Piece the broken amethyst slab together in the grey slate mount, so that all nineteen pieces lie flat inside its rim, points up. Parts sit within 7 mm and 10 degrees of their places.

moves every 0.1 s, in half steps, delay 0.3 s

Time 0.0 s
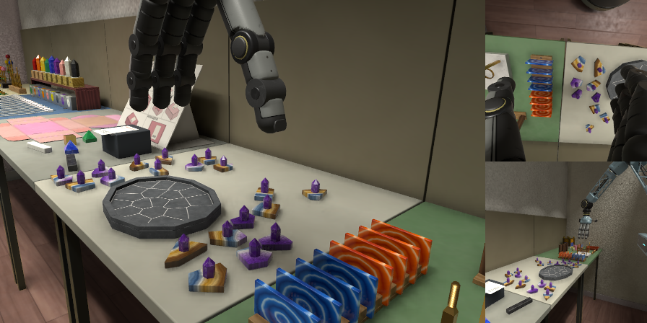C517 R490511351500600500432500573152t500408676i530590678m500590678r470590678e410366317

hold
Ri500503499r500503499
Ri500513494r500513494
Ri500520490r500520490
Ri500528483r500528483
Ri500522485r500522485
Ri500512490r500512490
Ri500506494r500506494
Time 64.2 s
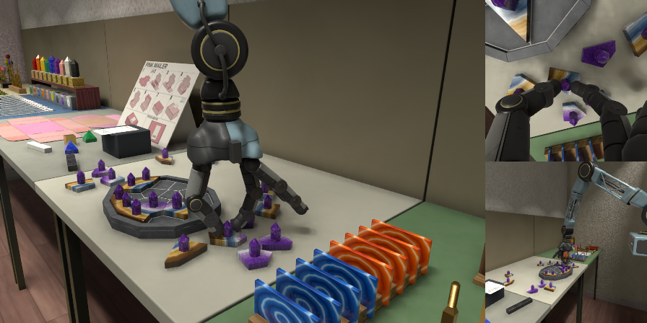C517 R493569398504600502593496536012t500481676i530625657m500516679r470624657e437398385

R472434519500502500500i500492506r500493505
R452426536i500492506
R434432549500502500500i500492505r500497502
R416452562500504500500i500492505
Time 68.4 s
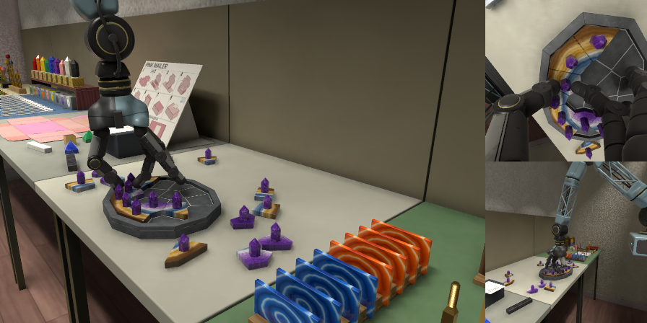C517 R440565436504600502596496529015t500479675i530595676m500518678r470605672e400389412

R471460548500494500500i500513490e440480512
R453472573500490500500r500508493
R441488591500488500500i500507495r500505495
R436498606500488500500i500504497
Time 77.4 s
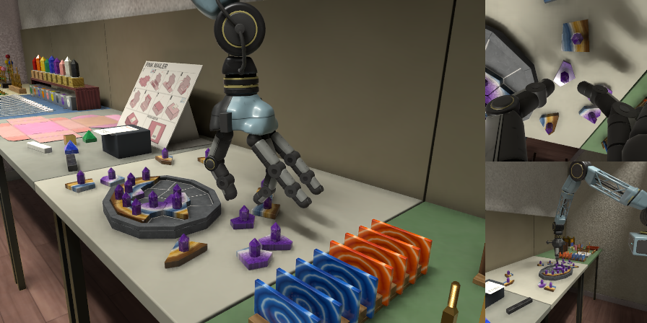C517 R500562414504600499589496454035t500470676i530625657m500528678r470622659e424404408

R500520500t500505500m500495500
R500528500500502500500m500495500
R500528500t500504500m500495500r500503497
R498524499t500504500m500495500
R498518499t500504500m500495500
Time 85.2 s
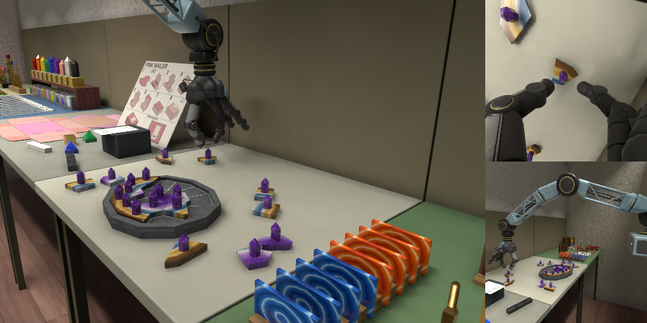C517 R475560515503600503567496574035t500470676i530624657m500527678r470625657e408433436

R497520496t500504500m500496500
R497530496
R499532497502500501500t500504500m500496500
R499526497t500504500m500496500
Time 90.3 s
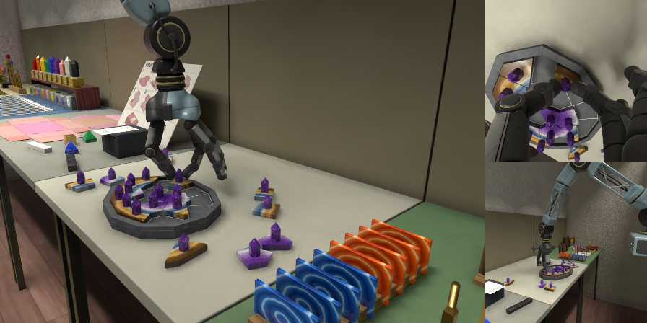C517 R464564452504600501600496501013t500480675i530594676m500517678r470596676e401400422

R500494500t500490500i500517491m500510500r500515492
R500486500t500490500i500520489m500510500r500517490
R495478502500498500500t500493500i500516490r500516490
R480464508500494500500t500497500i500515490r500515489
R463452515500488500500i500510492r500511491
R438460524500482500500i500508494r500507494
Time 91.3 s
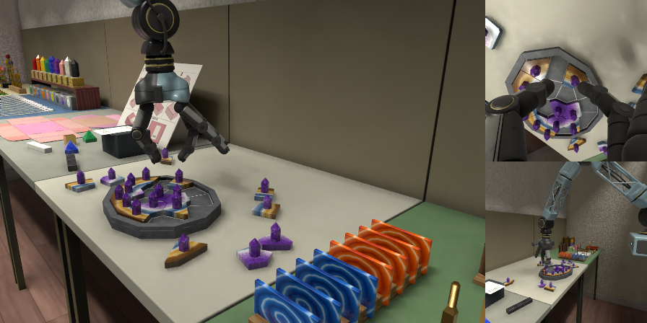C517 R456554455505600501599495509035t500470676i530621661m500528678r470622659e394392419

R402510541500470500500i500502498
R420524533500474500500i500504497
R441534523499482502500
R463534515499488502500i500502498
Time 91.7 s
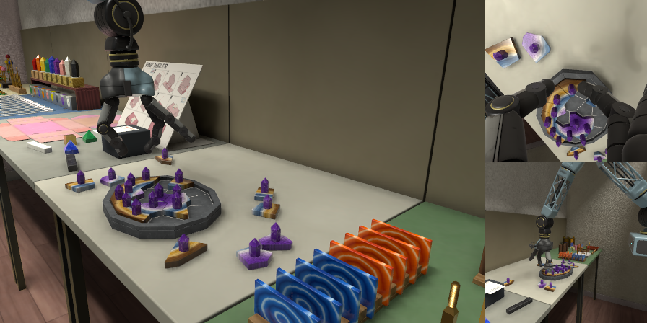C517 R434553464504600502595495531035t500470676i530622659m500528678r470625657e383388420

R482524509
R492512503502498501500
hold
hold
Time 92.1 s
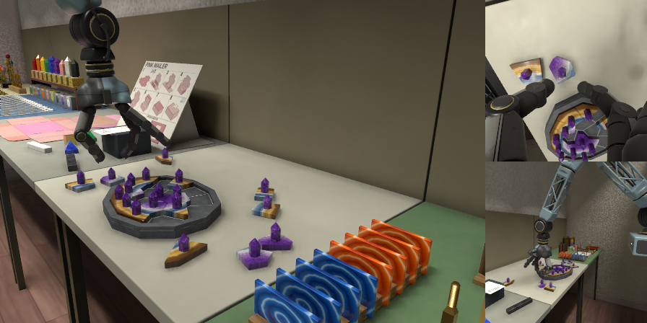C517 R421559469504600502589496544035t500470676i530625657m500528678r470625657e378391424

hold
R501510498t500501500m500498500
R501520498500498500500t500505500m500495500
R500530500
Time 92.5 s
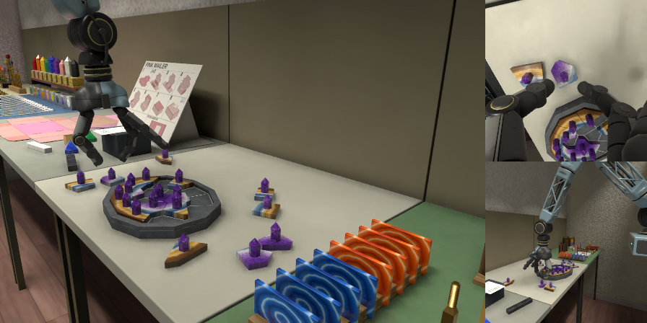C517 R420561470504600503589496546035t500470676i530625657m500528678r470625657e378392425

R500532500t500505500m500495500
R499526497t500505500m500495500
R498516499t500505500m500495500
R498508499t500505500m500495500
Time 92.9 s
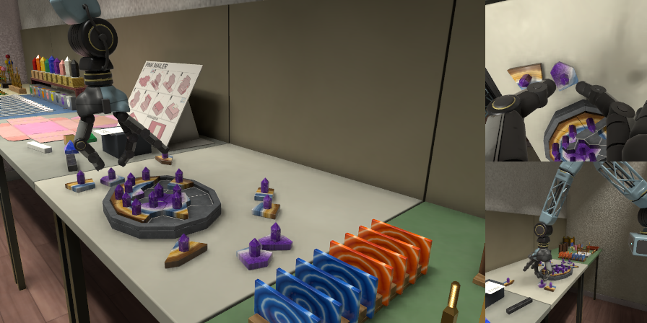C517 R420565470504600503588496547028t500473676i530625657m500525678r470625657e380394427

Rt500504500m500495500
Rt500504500m500495500
Rt500504500m500495500
Rt500502499m500496498
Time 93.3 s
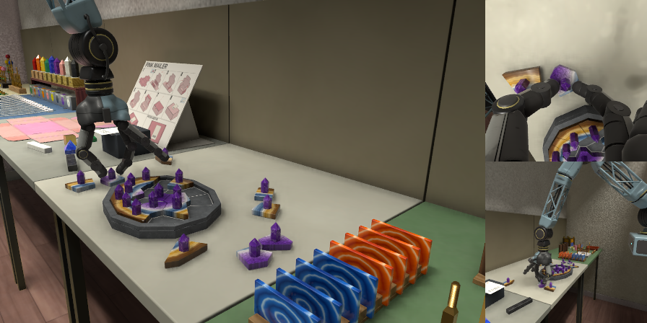C517 R419569470504600503588496547018t500478676i530625657m500519678r470625657e381397428

R500498500t500507497i500495504m500488495r500496503
R500490500t500512495i500493506m500481491r500493506
R503476499500498500500t500513494i500493506m500479490r500493506
R507454495500488500500t500514495i500492506m500479491r500492506
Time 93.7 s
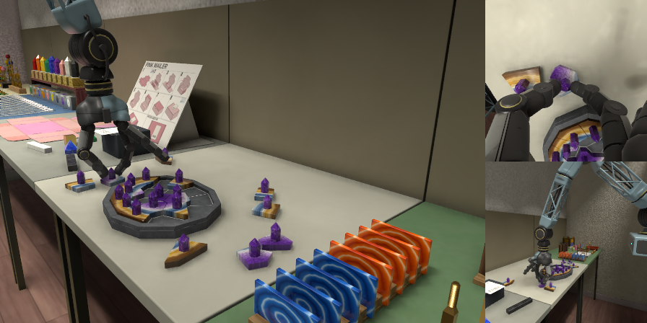C517 R419569470504600503588496547012t500481676i530625657m500516678r470625657e381397428

R513434489500478500500i500492506r500492506e494452463
R522426480500464500500t500513495i500492506r500492506
R529432475500448500500i500492505r500492505
R539454468500434500500i500492505r500492505
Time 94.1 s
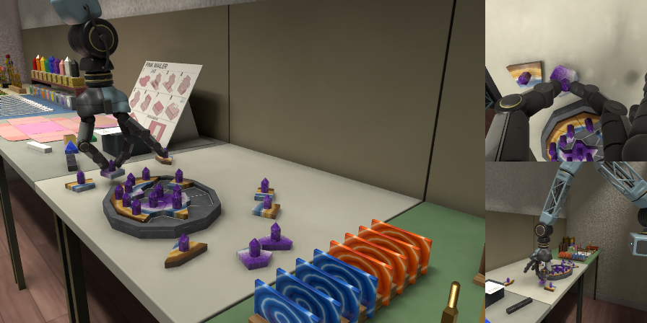C517 R420562469504600503585495552010t500482675i530616664m500515678r470615665e381394426

R544474462499426502500i500492505r500493504
R545490461497422501500i500492505r500492504
R545496460500422500500
R544500460500422500500r500494503
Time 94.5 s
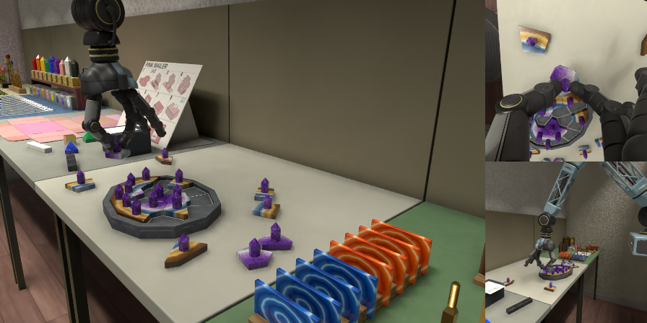C517 R426550464503600505563495578010t500482675i530607670m500515678r470607670e386383414

R546500459500422500500r500494503
R545500461499420502500
R544502462499422502500
R544512462502426501500
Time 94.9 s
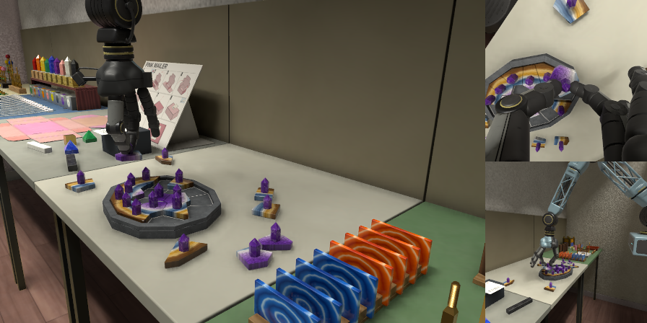C517 R437549455500600505502495600010t500482675i530599675m500515678r470598675e402381403

R539524464502430501500
R531538471500444500500
R524548481500458500500
R513542489500474500500
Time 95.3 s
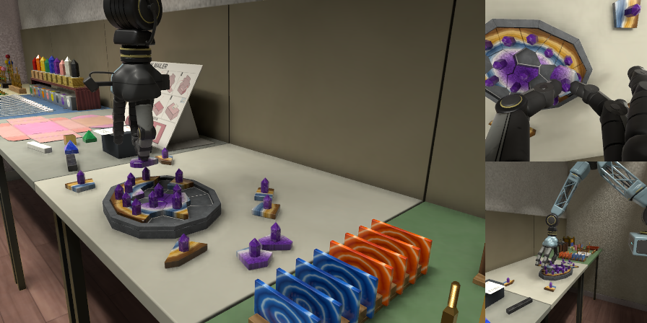C517 R446551447497600504448495585010t500482675i530599675m500515678r470595676e417383391

R508528493500488500500
R504512497501496498500
hold
hold
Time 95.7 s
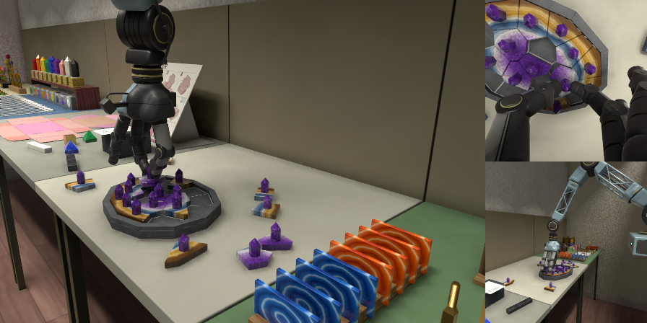C517 R451560443496600503426495568010t500482675i530599675m500515678r470595677e428390388

hold
R499498497500500500500
R501502498
R502506496
R504510497
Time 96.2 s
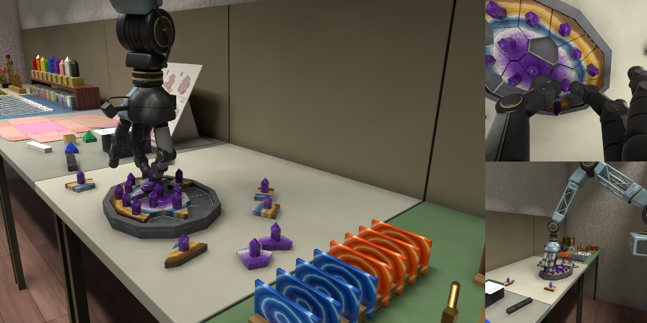C517 R451561443496600504426495567010t500482675i530599675m500515678r470595677e428391389

R501510498
R500508500
R500508500
R500510500
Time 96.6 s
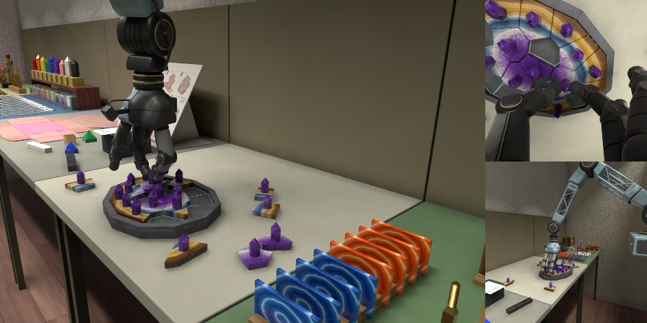C517 R451562442496600503426495567010t500482675i530599675m500515678r470595677e429392389

R500510500
hold
hold
hold
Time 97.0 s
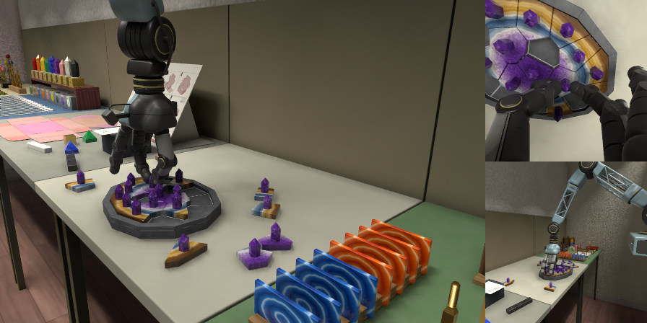C517 R451564442496600503426495567010t500482675i530599675m500515678r470595677e430394390

hold
Rt500507498m500489496
R501500498t500501500m500499500
Rt500499500m500501500
hold
Rt500499499m500500499
R498500499t500498500
R498498499t500494500i500502499m500504500r500502499
R500494500t500489500i500513492m500510500r500516491
R499486502498498499500t500490500i500515491m500511500r500522487e487488502
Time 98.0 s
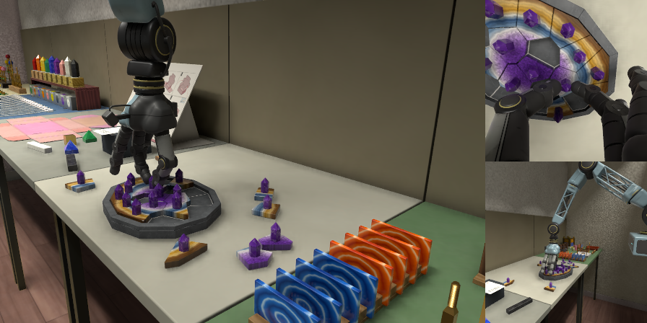C517 R451564442496600504426495567014t500480675i530599675m500518678r470595677e430394390

R494476503498496499500t500494500i500514491m500507500r500522486e482482500
R477458509500488500500i500511491r500515489e476470490
R460446515500480500500r500509493
R438454524500466500500i500505496r500506495
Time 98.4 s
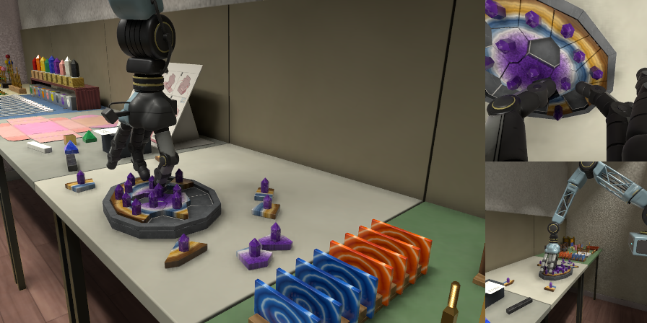C517 R451562442497600503425496566032t500471675i530612668m500526678r470611667e429393390

R414470534500454500500
R399486542500444500500i500505496
R388496546499438502500i500505496
R388504545499438502500i500505495
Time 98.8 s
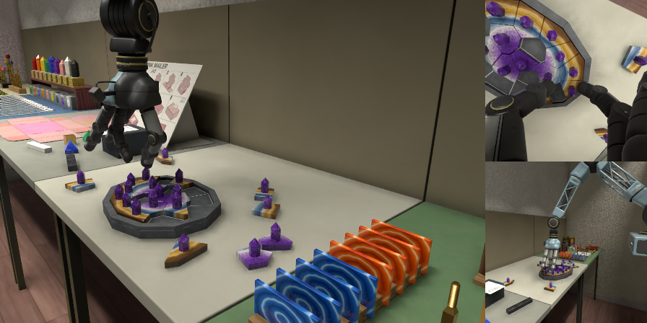C517 R441553446496600502414496550034t500470675i530617664m500528678r470624658e423386388

R395510542500444500500i500504496
R413524533502454501500i500504496
R434534527502464501500
R461534518500478500500
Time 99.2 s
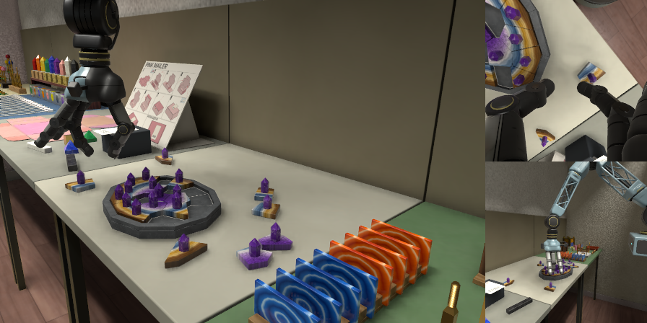C517 R418553455496600500400496508034t500470675i530621660m500528678r470624657e416385395

R479526509500488500500
hold
hold
R501500498
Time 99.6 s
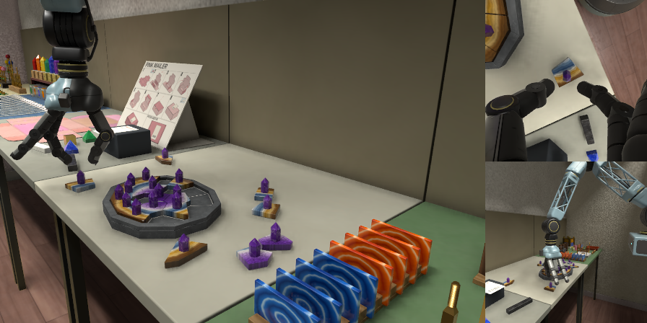C517 R406558460496600499401496486034t500470675i530621660m500528678r470624657e412389404

hold
R500502500t500501500i500504496m500499500
R500510500t500504500m500496500
R500520500
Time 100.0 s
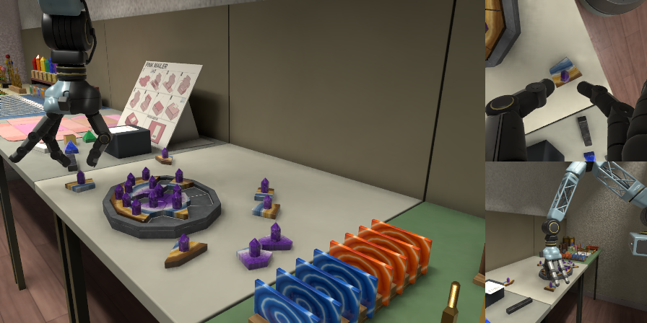C517 R405560461496600500401496484034t500470675i530621660m500528678r470624657e412390405

R500530500500498500500t500504500i500504496m500496500
R501534498t500504500m500496500
R501528498t500504500m500496500
R500518500t500504500m500496500
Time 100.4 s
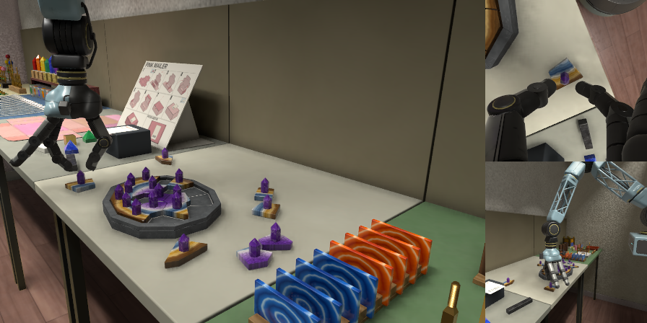C517 R405563461496600500401496484028t500473675i530620661m500524678r470624657e412391406

R500508500t500504500m500496500
Rt500504500m500496500
Rt500504500m500496500
Rt500504500m500496500
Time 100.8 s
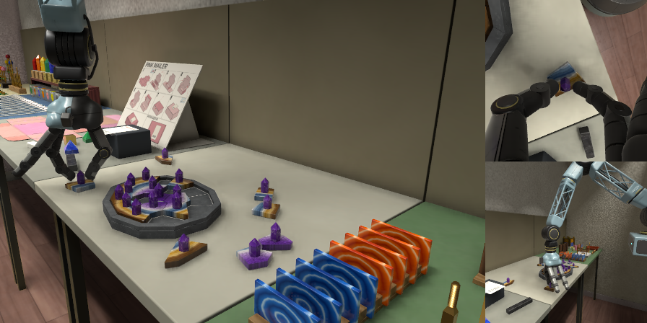C517 R405568461496600499401496483020t500477675i530620661m500520678r470624657e413396410

Rt500499500m500495500
R500498500t500503499i500504497m500493498r500499501
R500488500t500509496i500500499m500485493r500496504
R504474497500502500500t500515494i500496503m500480490r500491507
R517450493500512500500i500492506r500491507
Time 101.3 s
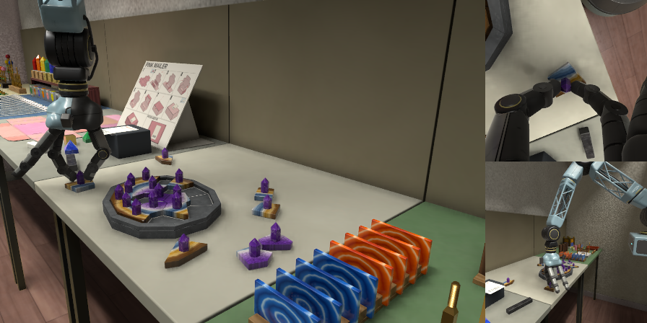C517 R405568461496600500401496483013t500480676i530620661m500516678r470624657e413396410

R536432487500524500500i500492506r500492506
R562426476499542502500t500514495i500492506r500492506
R583434467499556502500i500492505r500492505
R603456459500570500500i500492505r500492505
